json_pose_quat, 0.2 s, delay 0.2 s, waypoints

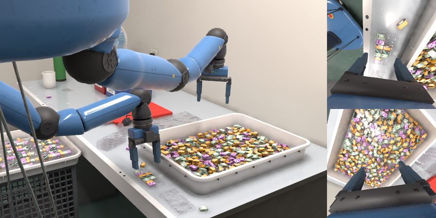R 700 -441 997, 0 0 -100, 0 100 0, 94. L 460 -244 829, -12 -13 -98, 70 -71 0, 75. Camera -667 -524 1410, 93 18 -32, 20 -98 2
{"right": {"position": [0.700, -0.441, 0.997], "rotation": [0.000, 0.000, -1.000, 0.000], "gripper": 0.094}, "left": {"position": [0.460, -0.244, 0.829], "rotation": [0.035, 0.922, 0.377, -0.080], "gripper": 0.075}}

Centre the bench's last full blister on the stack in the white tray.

{"right": {"position": [0.700, -0.441, 0.998]}, "left": {"position": [0.461, -0.244, 0.813], "rotation": [0.035, 0.922, 0.378, -0.081]}}
